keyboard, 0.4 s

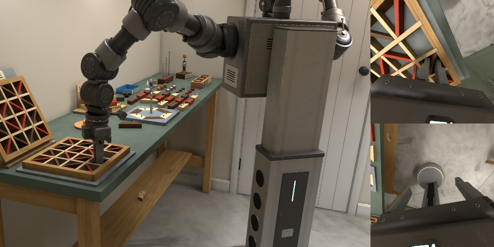R 374 202 1766, 0 100 0, 96 0 28, 110. L -242 473 1075, 0 100 0, 48 0 -88, 15. Base. Camera 505, 1 30 95, 100 -5 0

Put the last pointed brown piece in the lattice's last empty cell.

L> r9
